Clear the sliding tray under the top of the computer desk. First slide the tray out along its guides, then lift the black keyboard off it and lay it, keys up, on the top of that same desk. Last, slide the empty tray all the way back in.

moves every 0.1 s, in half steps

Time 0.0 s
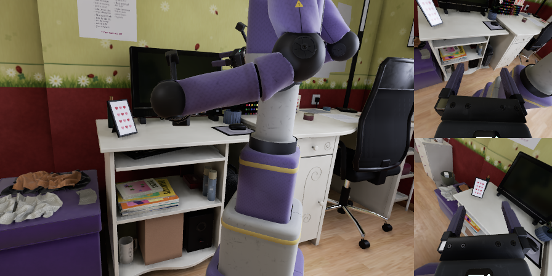C515 R509496502411515543535460585068e595483447 L491527409510524597599492492068e538495363

R502500500
L502500500
R502506500e498508498 L502506500e499506496
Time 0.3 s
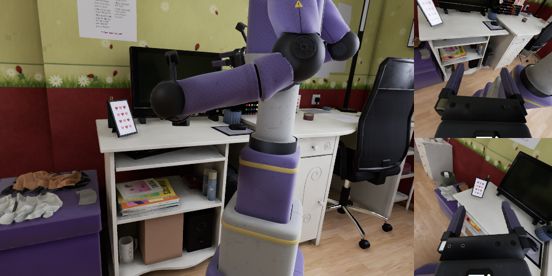C515 R509496502411515543535460585068e595483447 L491528410510524597599491492068e538495363

R500514500e497516496 L502514500e499514494
R500520500e497524496 L500520498e499520494
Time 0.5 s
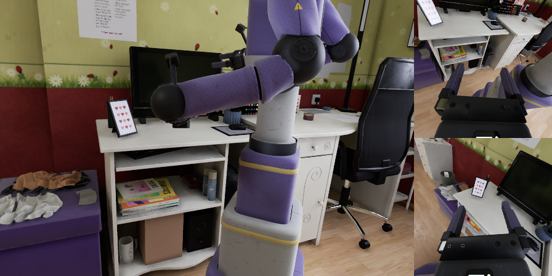C515 R509498502411515543535460585068e595484447 L491529410510524597599491492068e538496363

R502526498e500528498 L500528498e499528494
R502534498e500534498 L502534500e499534494
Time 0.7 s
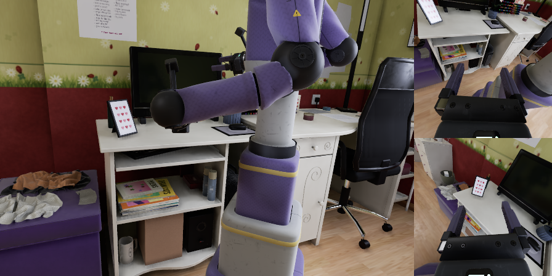C515 R509501502411515543535460585068e595487447 L491532409510524597599491492068e537499362

R502542500e500538502 L502540500e499538494
R502546500e503538508 L502546500e497540496
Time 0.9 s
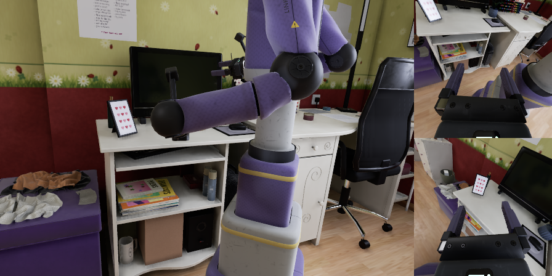C515 R509504502411515543535460585068e595492447 L491536409510524597599491492068e537503361

R502552500e508536513 L502552500e495542497
R502550500e506536509 L502548500e495540497
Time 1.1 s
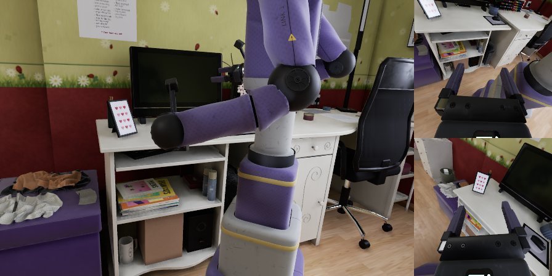C515 R509509502411515543535460585068e595496448 L491541409510524597599491492068e537508361

R502542500e501536504 L500542500e497538496
R502538500e500536502 L500538500e499538496
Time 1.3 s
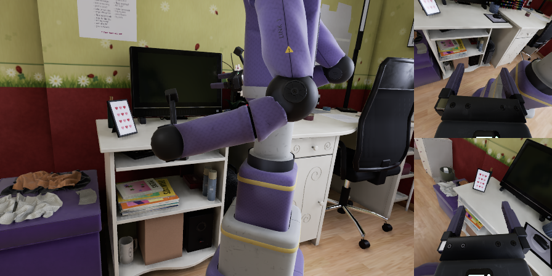C515 R509516502411515543535460585068e596499449 L491548410510524597599491492068e537512361

R502538500e501536504 L502538500e500538498
R502540500e503534506 L502540500e500538498
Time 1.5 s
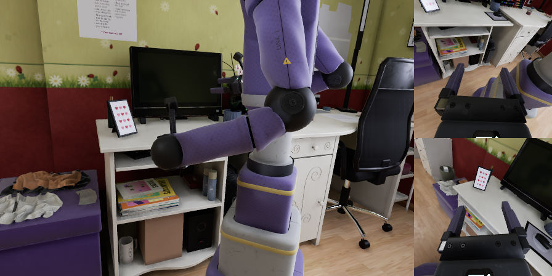C515 R509520502411515543535459585068e596503449 L491552410510524597599491492068e537517361

R502538500e503536504 L502538498e500538498
R502540500e503536506 L500538498e499538496
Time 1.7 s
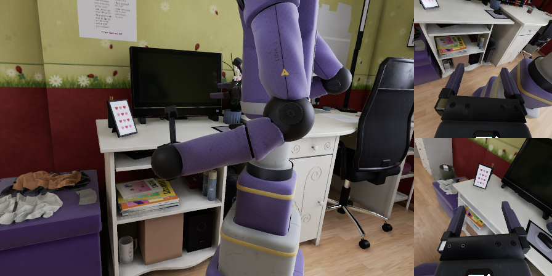C515 R509525502411515543535460585068e596507450 L491556409510524597599491492068e536521360

R502540500e503536504 L502538500e499540496
R500542498e503536508 L502542500e500540498
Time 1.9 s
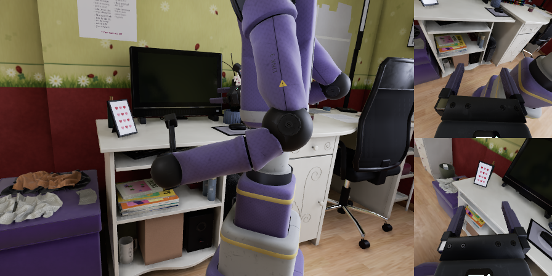C515 R509528502411515543535460585068e596511450 L491560409510524597599491492068e536525360

R500540498e503536508 L502542500e500540498
R502540500e506532511 L500542500e498540498
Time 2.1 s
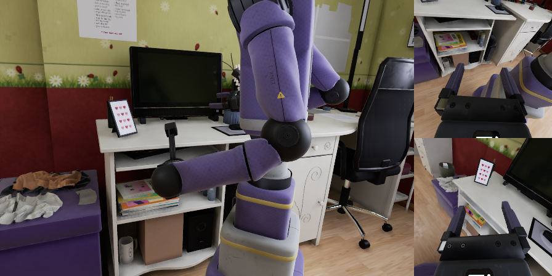C515 R509534502411515543535460585068e597515451 L491565410510524597599491492068e536530360

R502540500e506530513 L502540500e498538498
R502540500e506528515 L502538500e500538498
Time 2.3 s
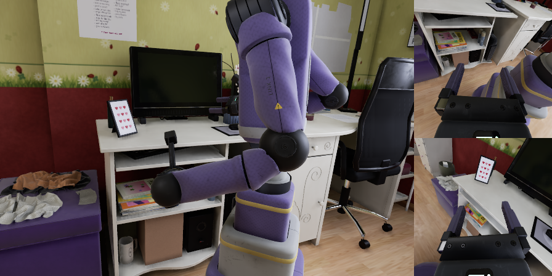C515 R509538502411515543535460585068e597519453 L491570410510524597599491492068e536534360

R502538500e497538494 L502538498e499538496
R502540500e504530514 L502542498e497538496
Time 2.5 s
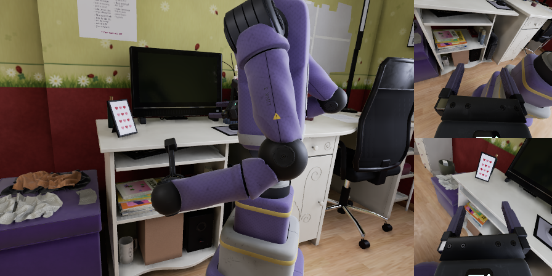C515 R509543502411515543535460585068e597523453 L491574409510524597599491492068e536538359

R502544498e515522540 L502544500e498542498
R502542500e512522537 L502540502e500540498
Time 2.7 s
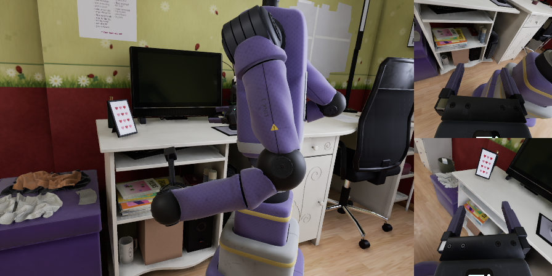C515 R509547502411515544535459585068e599525457 L491578409510524597599491492068e536543359

R500540500e507524529 L500540500e498540498
R500538500e503526522 L500540498e498538498
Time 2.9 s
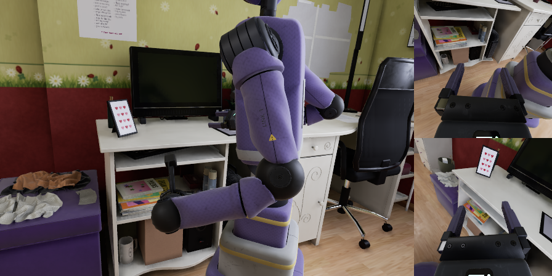C515 R509552502411515543535460585068e600528460 L491584410510524597599491492068e536547359

R502540498e503526518 L502542498e498538498
R502538498e502528512 L502538500e500538498
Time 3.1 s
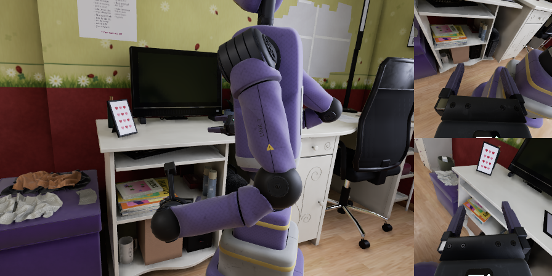C515 R509557502411515543535460585068e600531462 L491589409510524597599491492068e535551358

R502540500e500530510 L502538500e500538498
R502540500e500530510 L502540498e497538496
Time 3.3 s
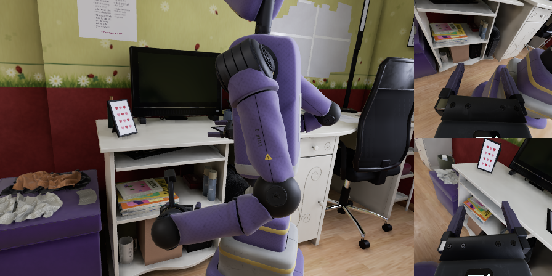C515 R509561502411515543535460585068e600534463 L491593410510524597599491492068e535555358

R502542500e500530512 L502542498e497538496
R502540500e500530510 L502540500e498538498
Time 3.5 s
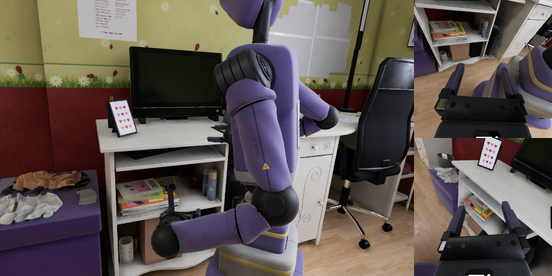C515 R509566502411515543535460585068e600537465 L491598409510524597599491492068e535559358

R502538498e499530508 L500538500e498538498
R502540498e498530511 L500540500e498538498
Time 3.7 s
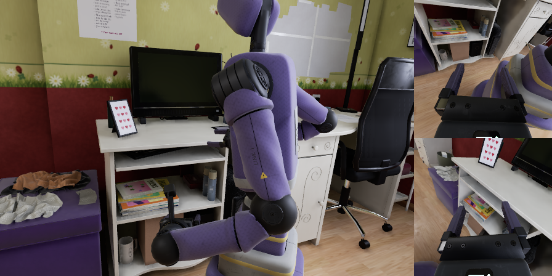C515 R509570502411515543535460585068e600541466 L491602409510524597599491492068e535564358

R502538500e497530509 L502538500e497538496
R502538500e497530509 L502538500e497536496
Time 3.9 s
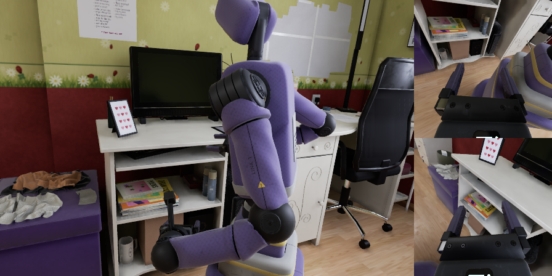C515 R509575502411515543535460585068e599544467 L491606410510524597599492492068e535568357

R502540500e497530509 L502540500e495536497
R502538500e497530507 L500538500e495536497
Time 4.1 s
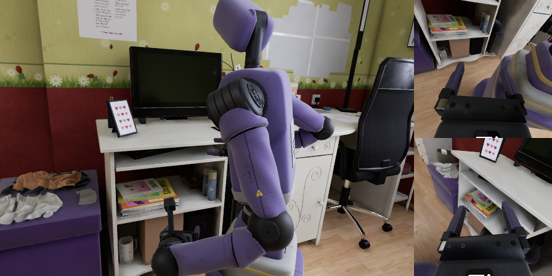C515 R509578502411515543535460585068e599547468 L491610410510524597599492492068e534572357

R500530500e499528504 L500532498e499534494
R500522498e500524500 L502524498e501530494
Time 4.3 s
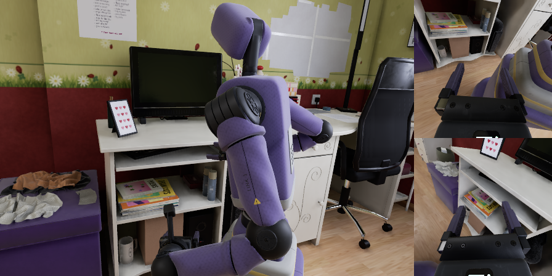C515 R509582502411515543535460585068e599550468 L491614410510524597599491492068e534575356

R502516498e500516500 L502516500e499520494
R502510500 L500508500e497508496
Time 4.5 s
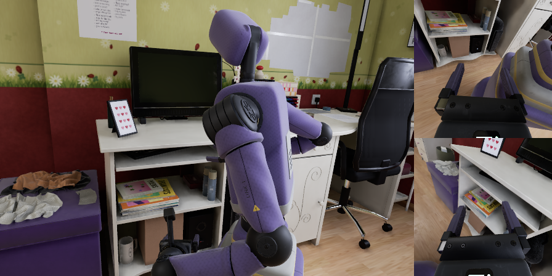C515 R509584502411515543535460585068e599552468 L491616409510524597599492492068e534578356

R502504500 Le498502498
hold
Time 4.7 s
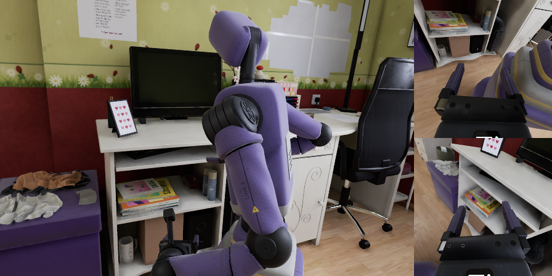C515 R509585502411515543535460585068e599552469 L491617410510524597599492492068e534578355

hold
R501510516512502496482
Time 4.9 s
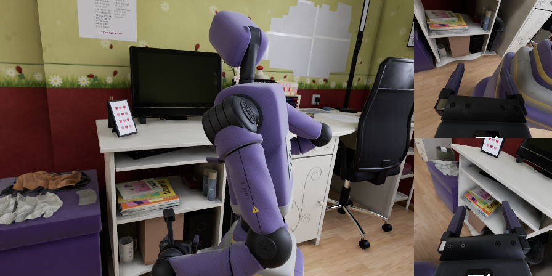C515 R509585502411514544535459584068e599552469 L491617410510524597599492492068e534578355

R500522536525502490500
R497536559538502486500
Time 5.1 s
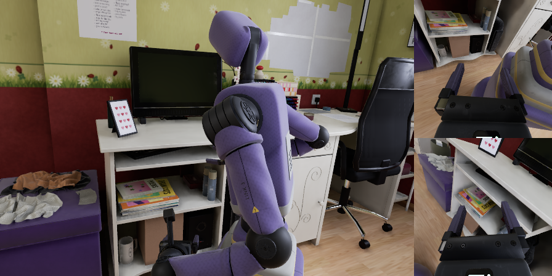C515 R508589507412513546533448578059e598555470 L491617409510524597599492492068e534578355

R496546576549504480500
R497552583557506475500
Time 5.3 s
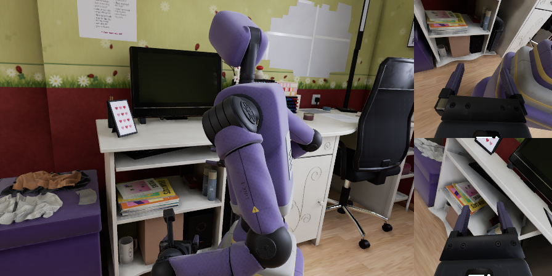C515 R508594516414510550530430566050e594559474 L491617410510524597599492492068e534578355

R498554587558508472500
R496554588556510473500
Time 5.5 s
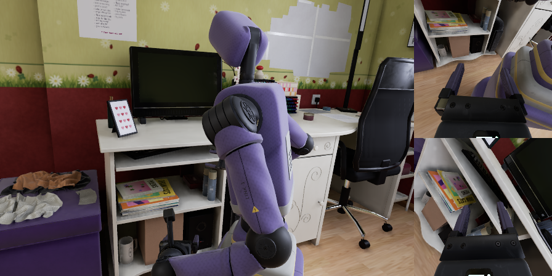C515 R507600526416507554524415547050e590564479 L491617410510524597599492492068e534578355

R489554585554510471500
R472554577554510469500
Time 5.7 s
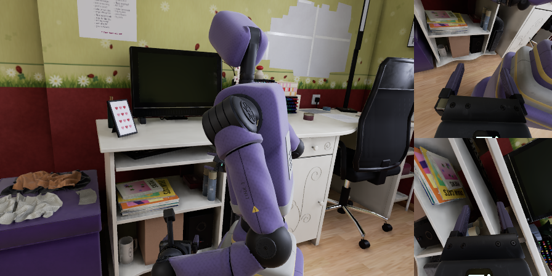C515 R505606535418504558515405528050e583569483 L491617410510524597599492492068e534578355

R454552568550512470500
R445542559539510476500
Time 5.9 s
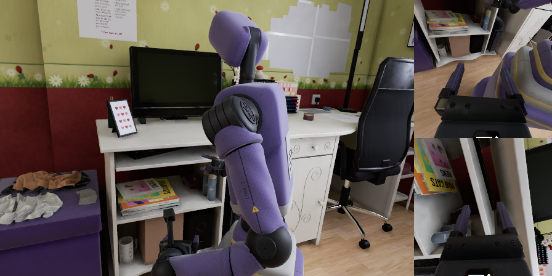C515 R499611543421501562507401510050e574575485 L491617410510524597599492492068e534578355

R443530552527508481500
R448518541515504490500
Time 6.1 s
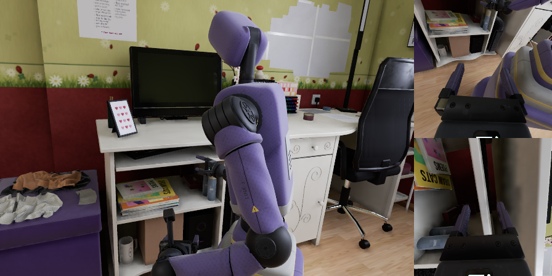C515 R493614548423499563501400501050e564579488 L491617410510524597599492492068e534578355

R457506533
R464500530500500498500
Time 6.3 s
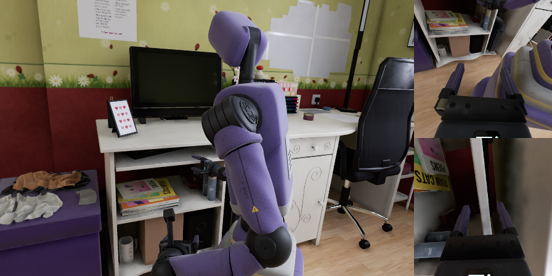C515 R488615552423499563501400500050e557579491 L491617410510524597599492492068e534578355

R472498525500500498460
R484498513500500498460
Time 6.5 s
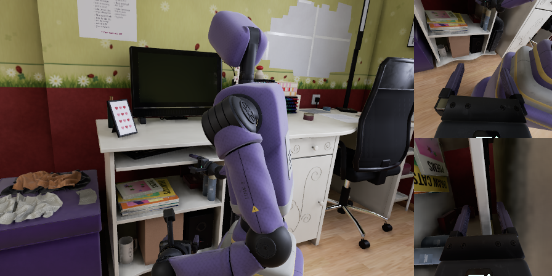C515 R485615554423500563500400500050e553579493 L491617410510524597599492492068e534578355

R494498503500502500460
R500498498500502500460
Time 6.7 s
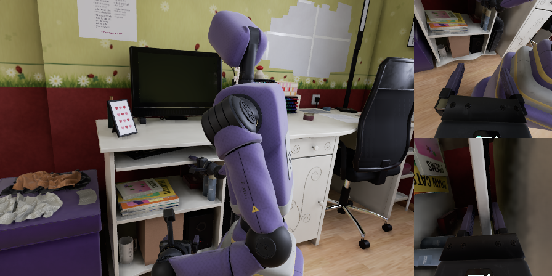C515 R485615555423499564500400500025e552579493 L491617410510524597599492492068e534578355

R502498498500500500468
hold
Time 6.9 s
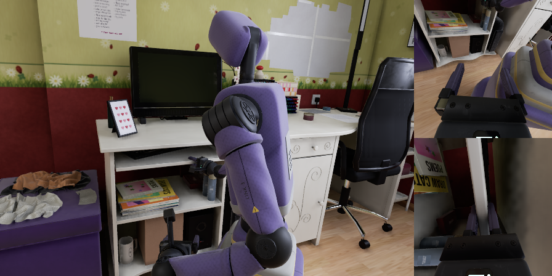C515 R485614555423500564500400500017e552579493 L491617409510524597599492492068e534578355

hold
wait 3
R508504485
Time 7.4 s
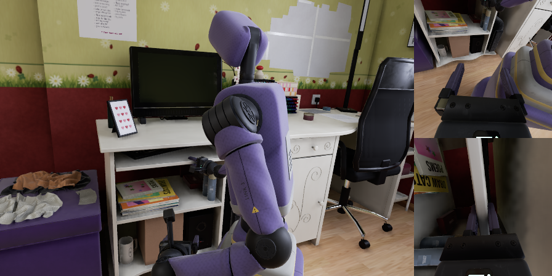C515 R485614554423500564500400500017e552579493 L491617409510524597599491492068e534578355

R513504470
R520504450
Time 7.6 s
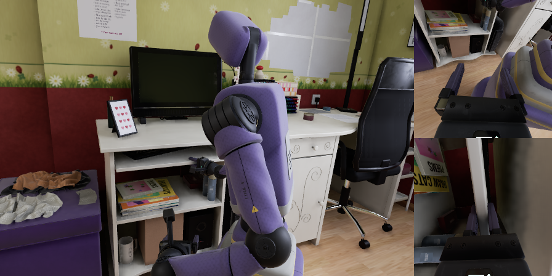C515 R486614553423500564500400500017e555580491 L491617410510524597599491492068e534578355

R526504437
R532504422
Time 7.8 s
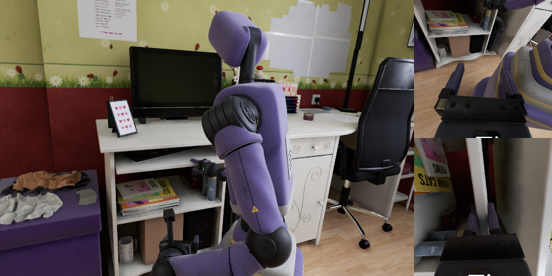C515 R489614546423500564500400500017e560581486 L491617410510524597599492492068e534578355

R537504413
R540504409
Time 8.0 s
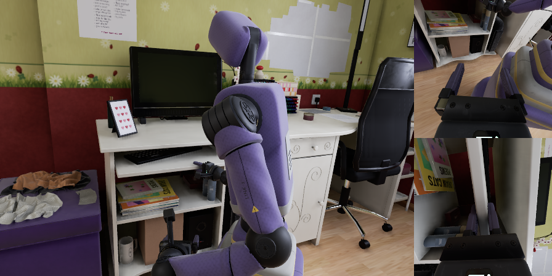C515 R492614539423500564500400500017e567582480 L491617410510524597599492492068e534578355

R538504411
R538504411
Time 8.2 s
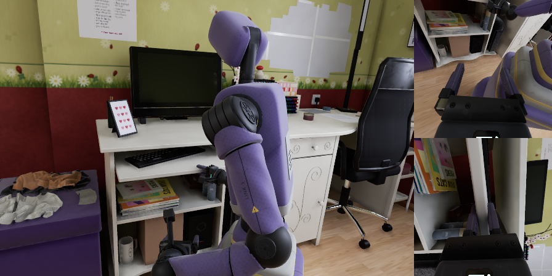C515 R497614527423500564500400500017e572581472 L491617409510524597599491492068e534578355

R538504411
R538504411
